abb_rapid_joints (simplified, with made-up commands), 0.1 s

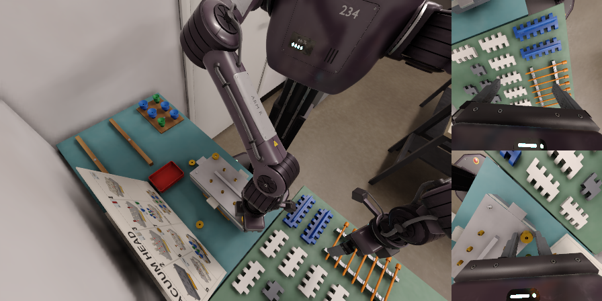R joints 91 -10 -126 67 -56 13 -132, 477 67 108, 0 0 -100, 84 55 0, 35. L joints 110 68 -131 114 -66 -2 -172, 401 331 182, 0 0 -100, -82 57 0, 110. Torso joints 870. Base. Camera 690 57 740, -51 -23 -83, -53 84 9
T_ROB_R: MoveAbsJ [90.5,-10.0,-126.2,67.3,-56.0,13.3,-131.9], v10, fine, tool0;
T_ROB_R: g_MoveTo 35.2;
T_ROB_L: MoveAbsJ [109.9,67.7,-130.9,113.6,-66.3,-2.0,-172.0], v10, fine, tool0;
T_ROB_L: g_MoveTo 110.0;
Set_torso [870.2];
Set_base [0.0,0.0,0.0];

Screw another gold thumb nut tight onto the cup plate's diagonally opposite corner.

T_ROB_R: MoveAbsJ [90.5,-10.0,-126.2,67.3,-56.0,13.3,-131.8], v10, fine, tool0;
T_ROB_R: g_MoveTo 17.1;
